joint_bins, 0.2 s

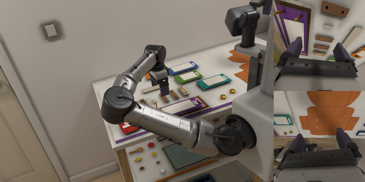R joints 164 49 -133 89 -48 110 -150, 402 -372 273, 0 0 -100, 0 -100 0, 94. L joints 129 48 -105 113 119 -94 -38, 432 222 95, 0 0 -100, 99 -17 0, 94. Torso joints 87. Base. Camera -381 684 684, 78 -33 -53, -48 -86 -16

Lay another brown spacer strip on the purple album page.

128 128 128 128 128 128 128 255 124 139 123 114 118 122 99 255 127 128 128 128
